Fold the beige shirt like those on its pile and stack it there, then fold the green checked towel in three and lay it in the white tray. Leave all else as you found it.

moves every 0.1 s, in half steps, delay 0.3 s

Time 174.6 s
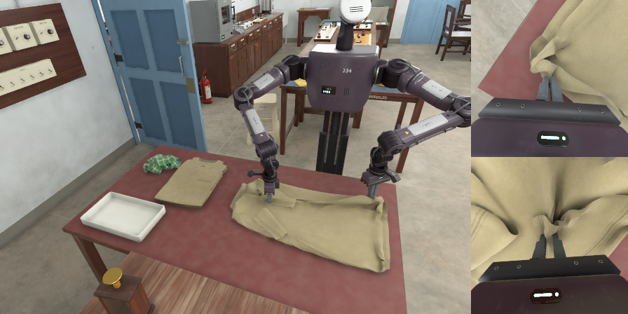C533 R525730505500600500510500599013e501622564 L635715488500600500405500469004e704620494

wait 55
R499496503
R497482499
R496470495e499482492
R497466492
R499468492
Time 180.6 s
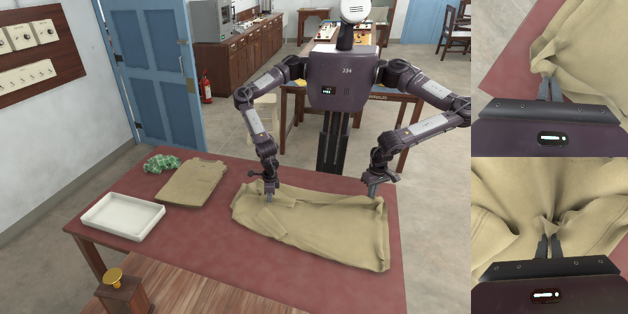C533 R525729505500600500510500599006e501621564 L635715488500600500405500469004e704621494

R500468494
R499474496
R497486499
hold
hold
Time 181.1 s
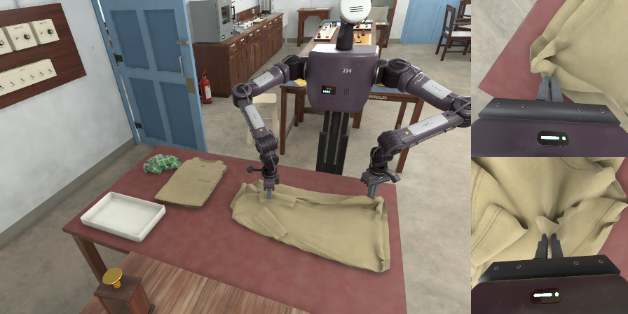C533 R524721502500600499510501599006e500617564 L635715488500600500405500469004e704620494

hold
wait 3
R501500497 L500498489500508500500
R500500494 L502498478500518500500
R500500494500498500500 L505498473500520500500
R498500494 L505500473500520500500
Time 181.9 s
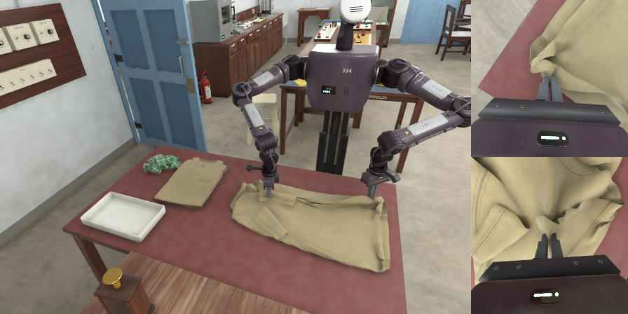C533 R524720502500600500510500599006e500617563 L635715488500600500405500470004e704620494

R498500494500498500500 L503500473498520501500
R498500494 L502498476498520501500
R500500494500498500500 L504498475500520500500
R500500494 L503498473500520500500
R498500494500498500500 L503498473500520500500
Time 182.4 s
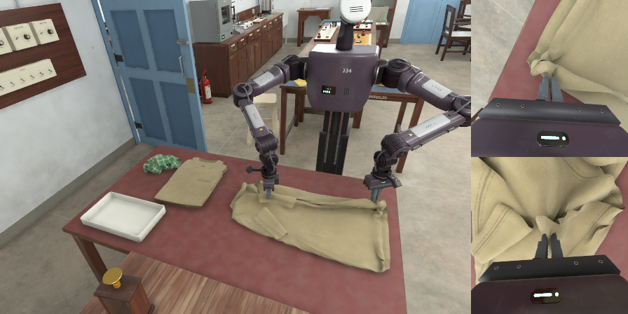C533 R524721499500600500509500600006e501617561 L636715479500600500400500491004e704619494

R498500494 L504500475500518500500
R500500494500498500500 L502506476498516501500
R500502494 L500512477498514501500
R497504492498498501500 L499516479499512498500
R497506492 L497516480499512498500
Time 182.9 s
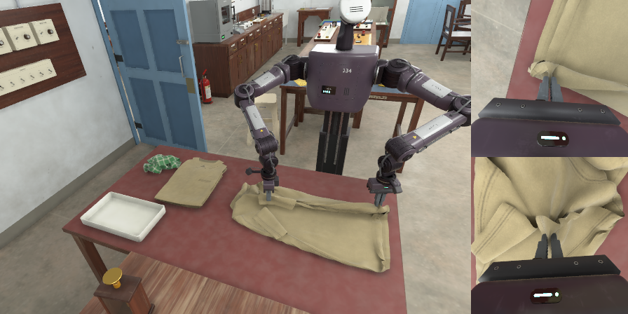C533 R523721497500600500507500600006e503618559 L637715472500600500400500507004e702619493

R497506492500498500500 L496516478500512500500
R500506494 L497516480500512500500
R500504494500498500500 L499516479500514500500
R499504492 L498516477498514501500
R499504492500498500500 L496516478498512501500
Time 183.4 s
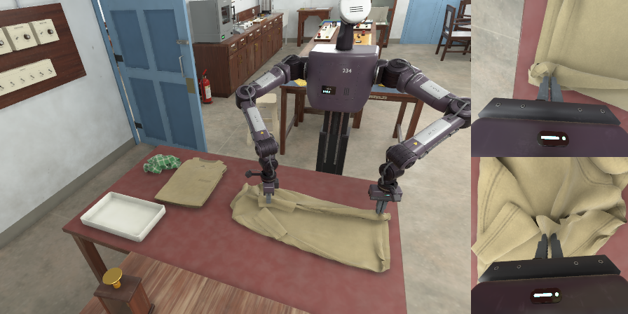C533 R523723494500600500505500600006e504619557 L636720466500600500402500519004e698620491

R498504494 L498516482500510500500
R499502496 L498508490500508500500
R500500500
hold
hold
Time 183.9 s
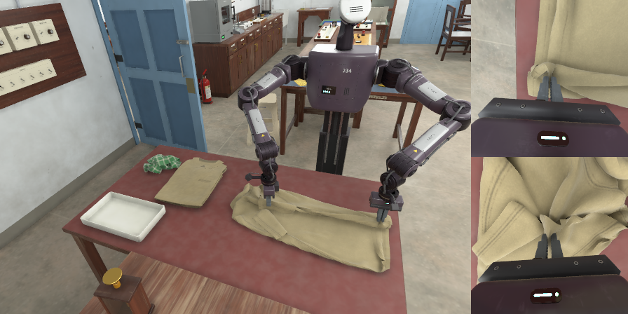C533 R523724492500600500504500600006e506619555 L635725460500600500405500531004e694622489

hold
R502488512 L504490511
R504476522 L508480521
R503470526498502501500 L511474524
R504472528 L509474524
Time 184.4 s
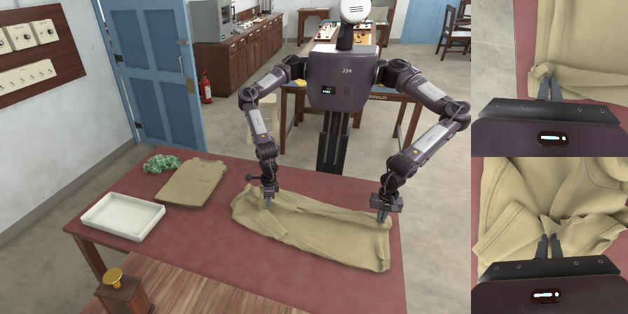C533 R523724492500600500504500600006e506619556 L635725460500600500405500531004e695621490

R504472528500502500500 L509476524
R503472525 L508478523
R503474525502502499500 L508478523
R503474526502504499500 L511478524e509486501
R506474528500504500500e490486512 L511482524
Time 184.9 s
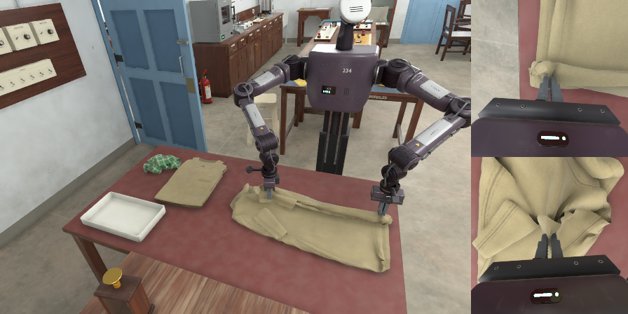C533 R524717498500600499506501600006e500615562 L638718466500600500405500531004e701619492

R506474528 L511486524
R508476527500504500500 L510490526499502498500
R506478528 L510490526
R505476526501504502500 L511490524500502500500
R507476525 L511490524500502500500
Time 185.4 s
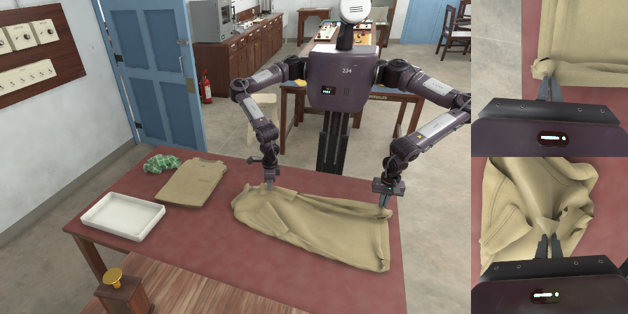C533 R526710505500600500508500600006e496612568 L640714472500600500405500532004e705615494

R507476525500504500500 L512490526
R506478528 L512490526500502500500
R506478528502504499500e495482508 L512490526
R506478523e495470504 L510492522499502498500
R504486516 L507496514
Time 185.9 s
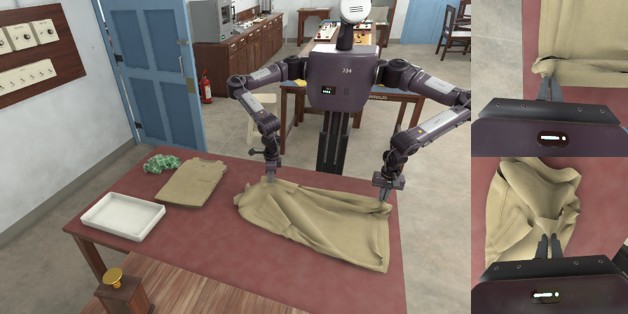C533 R528703512500600499512501599006e493610573 L643711478500600500406500533004e710614496

L504498505
hold
hold
hold
hold
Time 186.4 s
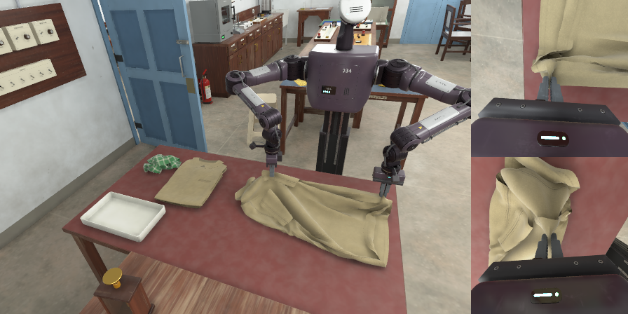C533 R529700515500600500514500599006e493606574 L644710482500600500406500534004e711614498

R499498503
hold
hold
hold
hold
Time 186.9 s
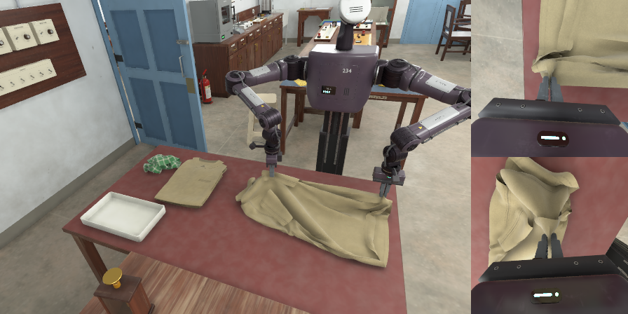C533 R529700515500600500514500599006e493606574 L644710482500600500406500534004e711614498

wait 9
R492516496
R486530490
R483536487
R483538487
R483538487
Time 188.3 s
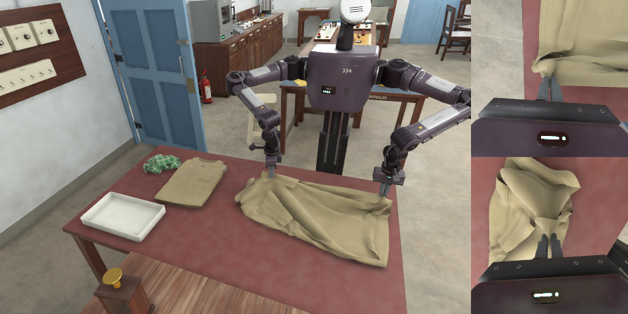C533 R527704514500600500514500599006e493607573 L644710482500600500406500534004e711614498

R481536488
R481536490
R481536488
R482534492
R483530494
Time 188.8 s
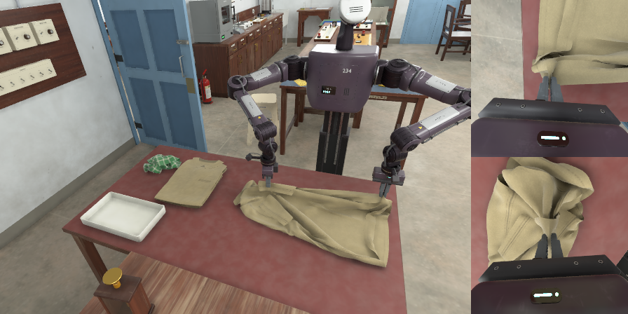C533 R524713510501600500514500599006e495612570 L644710482499600500406499534004e711614498

R484530497
R483530495
R482530496
R482528498499502503519
R485516499
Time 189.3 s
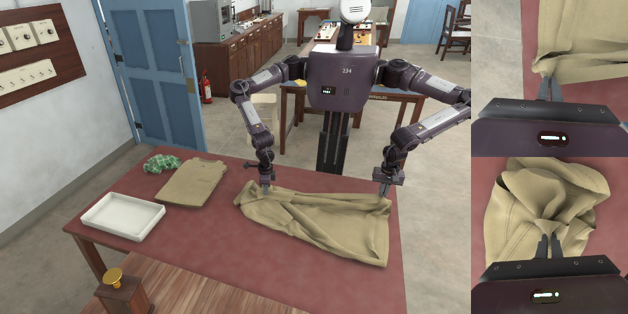C533 R520722507501600500514500599006e497616567 L644710482499600500406499534004e711614498

R491506503
hold
hold
R500500500
hold
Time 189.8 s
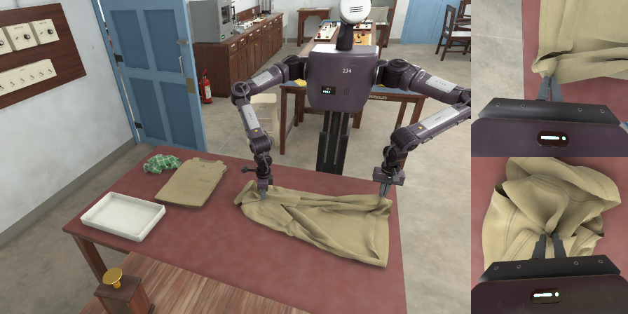C533 R518726506500600500515500599025e498617567 L644710482500600500406500534004e711614498

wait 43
R501498502500500500525
hold
hold
hold
hold
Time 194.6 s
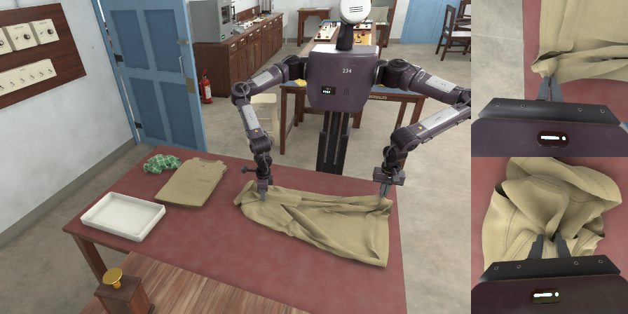C533 R518726506500600500515500599025e498617566 L644710482500600499406500534004e711614497

hold
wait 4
R500496504
R497482510500502500500e496486501
R495466515500504500503
R494460517500506500500
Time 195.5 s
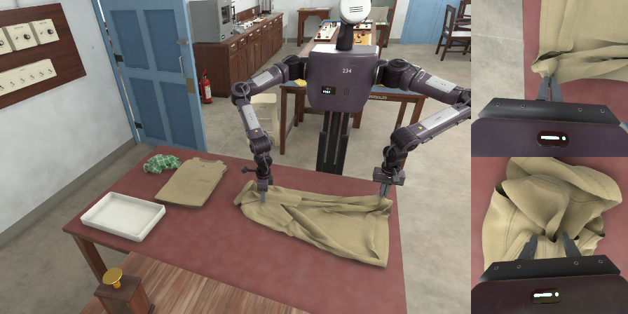C533 R518726506500600500514500599050e498617567 L644710482500600499406500534004e711614497

R494460517500506500504
R493458515500506500500
R494460519500506500500 L501498502
R491468529500508500500
R485476540500508500500
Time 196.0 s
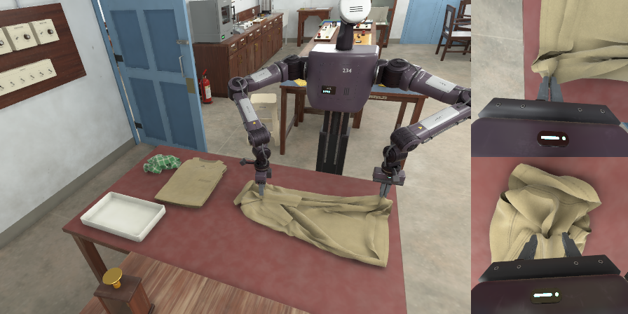C533 R516715510500600500520500598054e494612572 L644710482500600499406500534004e711614497

R481480547500508500500
R481480547500510500500
R482480545500510500500
R482480545502508499500
R482480545502508499500
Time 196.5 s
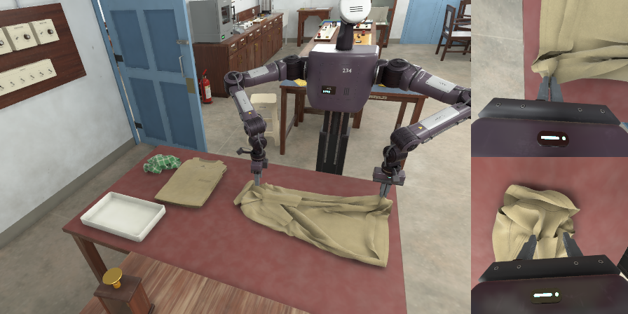C533 R512709520500600500528500596054e490608584 L644710482500600499406500534004e711614497

R486482542500508500500
R491488527
R497496510500502500500
hold
hold
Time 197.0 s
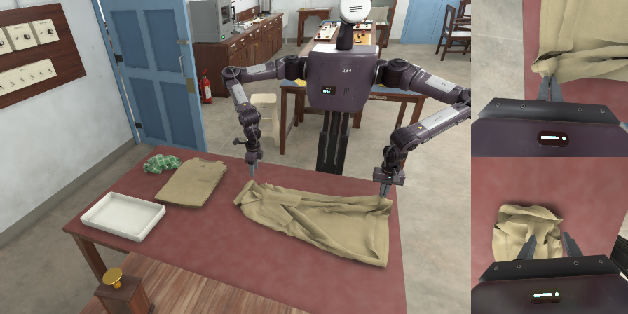C533 R508704531500600500534500594054e488606596 L644710482500600499406500534004e711614497

hold
hold
R512516508498500501497
R523536511494502502495
R528544511494504502500
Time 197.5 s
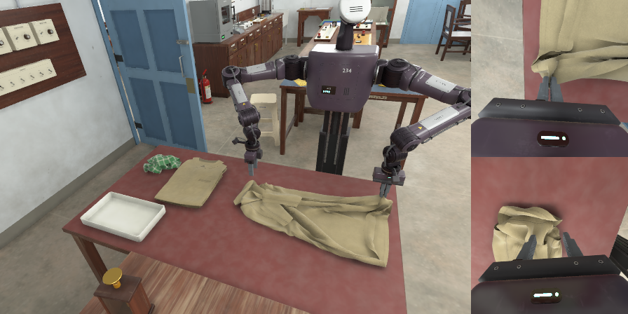C533 R508704530500600500535500594054e488606596 L644710482500600499406500534004e711614497

R527544509494504502500e502512489
R527544509494502502500
R524540508494502502497
R515532507496502501500
R506524504
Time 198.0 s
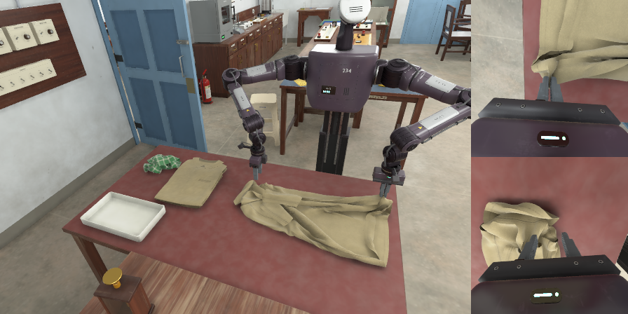C533 R514716533498600496537505593049e488610595 L644710482500600499406500534004e711614497

R501526502
R500530500
R501532502
R501530502
R501526502
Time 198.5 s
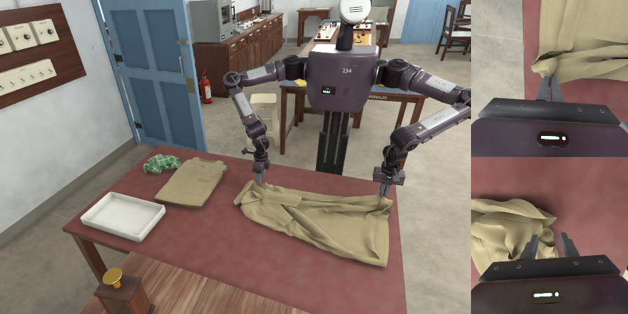C533 R516725533497600494538506592046e489614593 L644710482500600499406500534004e711614497

R501520502
R501510502
R500506506500500500500
hold
hold
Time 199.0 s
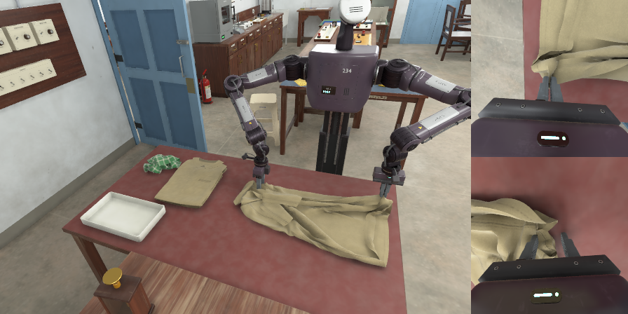C533 R516730533497600493538507592046e490616591 L644710482500600499406500534004e711614497

R500504504502500499493
hold
hold
hold
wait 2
R500502506502500499493
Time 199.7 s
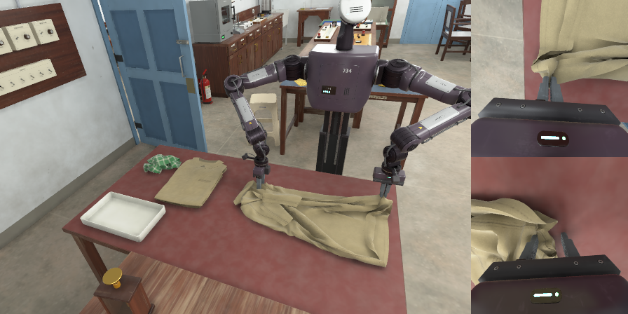C533 R516731533497600493537508592040e490616591 L644710482500600499406500534004e711614497

R500502504
R499504503501500497493
R498504501
R498504501502500499490
R497504499502500499490
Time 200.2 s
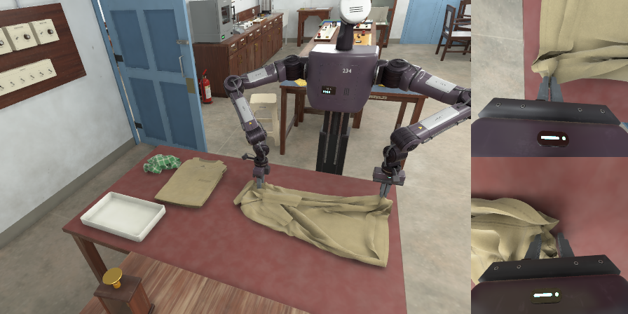C533 R516731532497600492537508592026e490616591 L644710482500600499406500534004e711614497

R497504499502500499494
R497504497
R497504497502502499495
R494504496
R494504496
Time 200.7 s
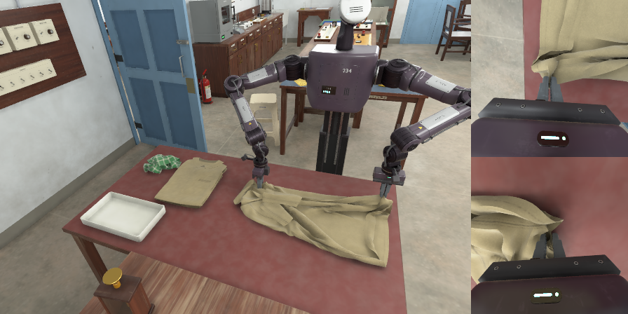C533 R516731531497600493537508593012e490617590 L644710482500600499406500534004e711614497

R493504494
R493504492
R495504493
hold
R497504497
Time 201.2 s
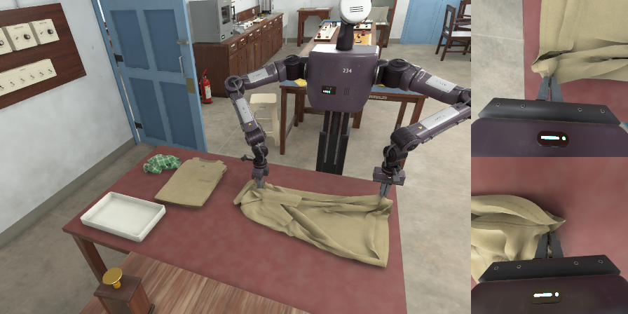C533 R515730530498600494538507592007e490617588 L644710482500600499406500534004e711614497

hold
hold
hold
R497498499e501492491 L501494502
R497486499e501482491 L501482502e497482499
R498472501e502470495 L500468500e497468497
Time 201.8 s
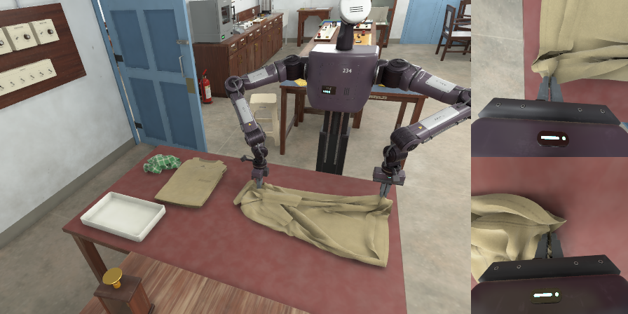C533 R515731529498600494538507592007e490617588 L644710482500600499406500534004e711614497

R501458504500498500495e501460497 L501456502e497460499
R501446504e500454500 L501446504e497456499
R501444504e500454500 L501446504e497454499
R501450502e500456496 L501450502e497454497
R500454500e500458494 L503454501e497458497
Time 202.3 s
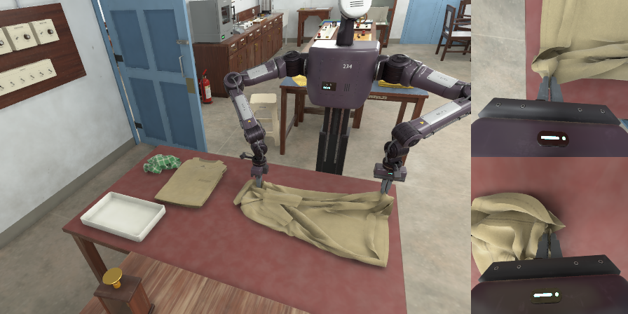C533 R514723529498600494537507593004e490608588 L644702482500600499406500534004e711605498

R500464500e502466493 L503464501e497466497
R501468502e502468495 L501468502e495468498
R503462501e502464495 L501462502e495462498
R501454502e500458496 L501456502e497458497
R501460504e500462496 L501460504e497462497
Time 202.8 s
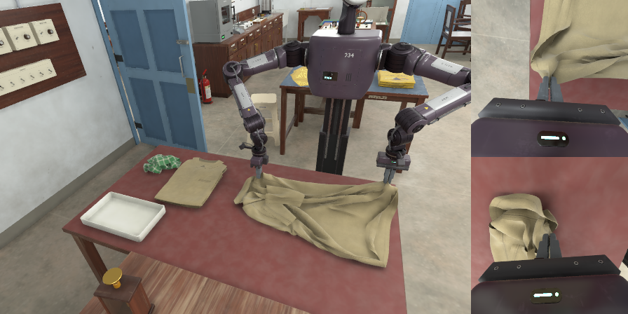C533 R514711529498600494537507593003e490596588 L644690482500600500406500534004e712594498

R501470502e502468493 L501470504e495468498
R501484502e503478490 L503484501e494478496
hold
hold
hold
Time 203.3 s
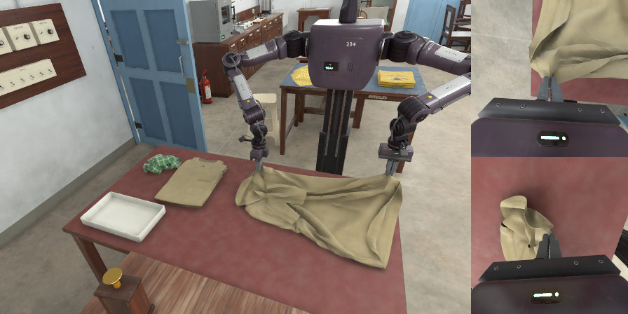C533 R514701529498600493537507593003e490587587 L644680482500600499406500534004e711584497

hold
hold
R495476498495494504500 L493476494494502502500
R487454494492486507500 L486454484489502504500
R485446495490484508500 L483446483485502506500
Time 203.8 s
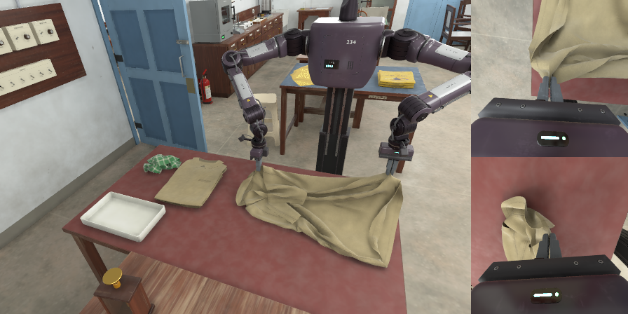C533 R514701529498600494537507593003e490587587 L644680482500600500406500534004e711584497

R486448497490484508500 L484448485485502506500
R485448495490484508500 L483448483485502506500
R486448492492484507500 L483448483485504506500
R487450494492484507500 L482448481485504506500
R486448492490484508500 L482448481486502507500
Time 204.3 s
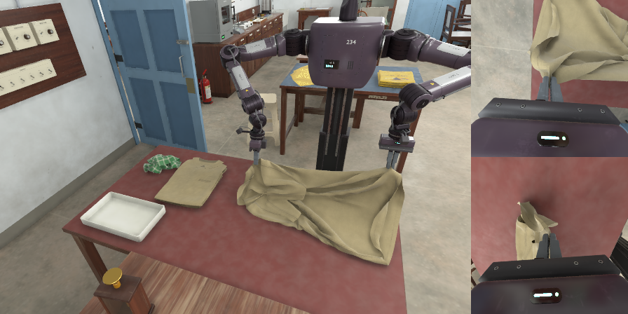C533 R511688527493598484523517596003e488581596 L640667477495599487407500536004e713580498

R487446481488484509500 L485444476486500507500
R485444471487484511500 L486442469483500506500
R485442465486484514500e497484510 L487440464483500506500
R485444465486484514500e498482507 L487440464483500506500
R488444466486484514500 L488440466483500506500
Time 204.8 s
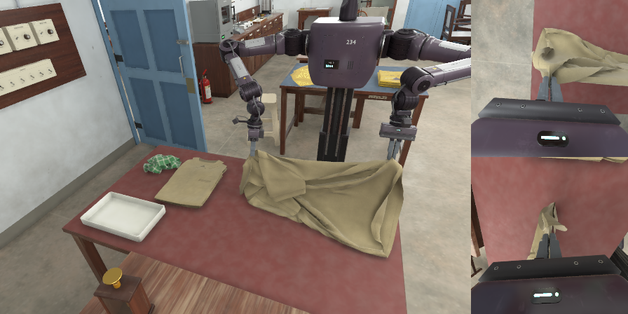C533 R506673522488595473506528596003e487576604 L635652470489595473407500538004e715577499

R488442466486484514500 L488440466483500506500
R488440466485484512500 L488440466483500506500
R486442467485486512500 L486440467481500507500
R486446467486488514500 L485442465482500509500
R485448465484492514500 L487444464484500508500
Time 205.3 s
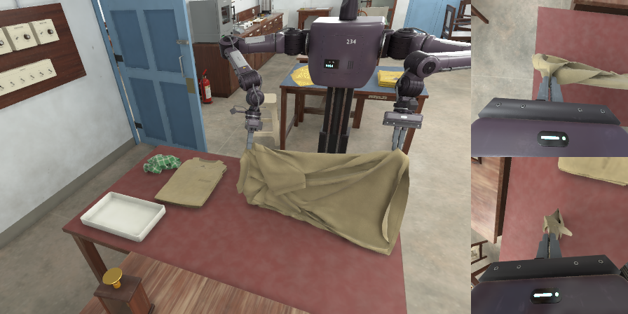C533 R502658512482589458487540591003e488573607 L631635459483589458407500538004e715573499

R486448462483494513500 L487444464483500506500e494486496
R487450464485492512500 L487444464481500507500e496484495
R485450465485492512500 L485446465481500507500
R486448467485494512500 L485446465483500506500
R485446465485494512500 L485442465484500508500
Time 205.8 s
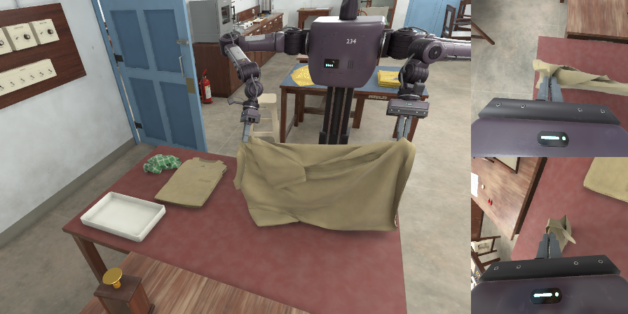C533 R498643501476579444474550582003e488571609 L626620449477580444407500538004e715569499

R485450465486492514500 L488444466482500509500
R488450466484492514500 L488444466481500507500
R489452470485494512500 L488448468483500506500
R493468481492496507500 L493468481
L500488496496500501500
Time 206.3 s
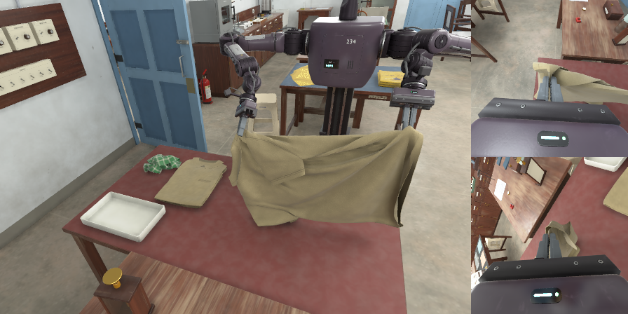C533 R494630491472568432462557573003e488570609 L622605439472568432407500538004e714568498

R501498502498500501500
hold
hold
R501498504
hold
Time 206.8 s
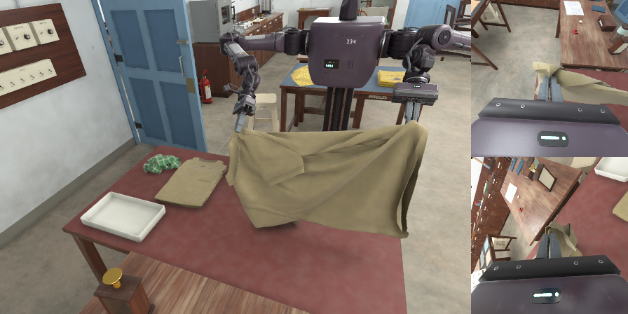C533 R493626488471564429459559570003e488570609 L621601436471564429408500538004e713567498

hold
hold
hold
hold
hold
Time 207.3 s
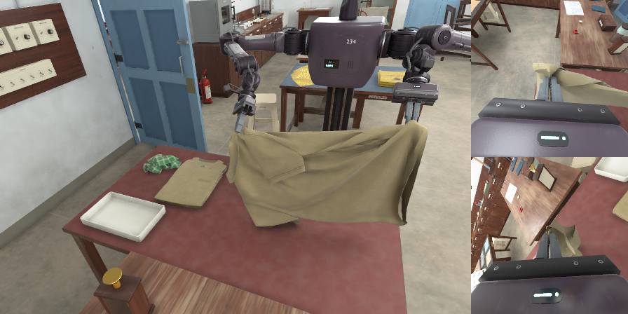C533 R493626488471564429459559570003e488570609 L621601436471565429408500538004e713567498

hold
hold
hold
hold
hold
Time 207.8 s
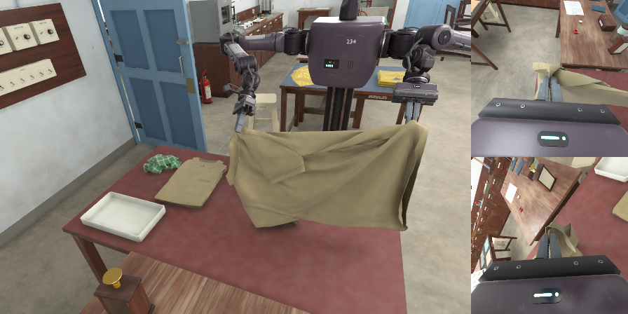C533 R493626488471564429459559570003e488570609 L621601436471565429408500538004e713567498

hold
hold
hold
hold
hold
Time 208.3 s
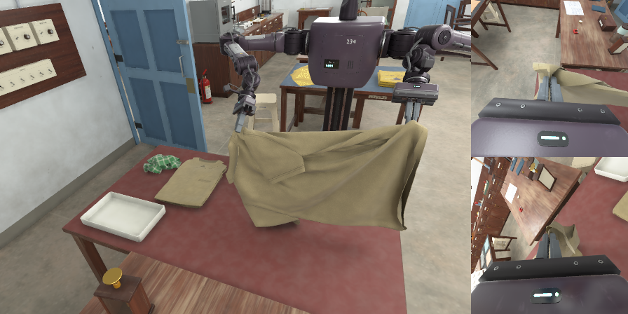C533 R493626488471564429459559570003e488570609 L621601436471565429408500538004e713567498

hold
hold
hold
hold
hold
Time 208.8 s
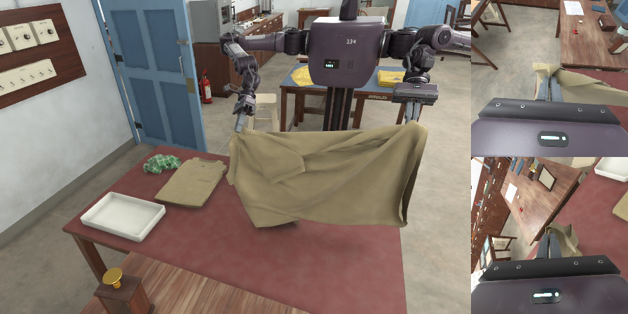C533 R493626488471564429459559570003e488570609 L621601436471565429408500538004e713567498

hold
hold
hold
hold
hold
